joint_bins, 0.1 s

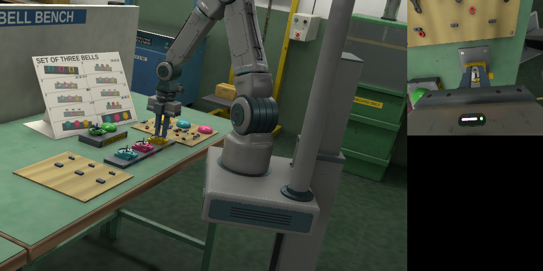R joints 60 25 19 130 -18 28 -91, 338 -256 39, 0 0 -100, -91 42 0, 16. Torso joints 483. Base. Camera 225 1330 595, -2 -95 -32, -99 -3 15

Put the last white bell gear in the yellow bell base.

128 128 128 128 128 128 128 61 128 128 128 128
